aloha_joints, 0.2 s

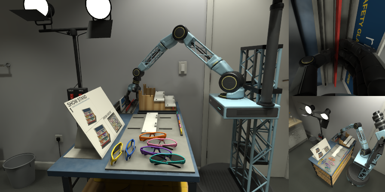R joints 32 43 13 93 -5 30 -18, 809 -284 49, 29 -1 -96, 96 -2 29, 8, tips 0 -17 175, 30 15 178, 0 15 178, -30 15 178. Torso joints 442. Base. Camera 527 1260 452, 10 -97 -22, -99 -9 -3
[0.563, 0.743, 0.234, 1.616, -0.093, 0.520, -0.314, 0.06, 0.000, -0.017, 0.175, 0.030, 0.015, 0.178, 0.000, 0.015, 0.178, -0.030, 0.015, 0.178, 0.442, 0.000, 0.000, 0.000]

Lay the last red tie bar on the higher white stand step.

[0.560, 0.750, 0.232, 1.616, -0.094, 0.509, -0.313, 0.06, 0.000, -0.018, 0.176, 0.030, 0.015, 0.179, 0.000, 0.015, 0.179, -0.030, 0.016, 0.178, 0.442, 0.000, 0.000, 0.000]
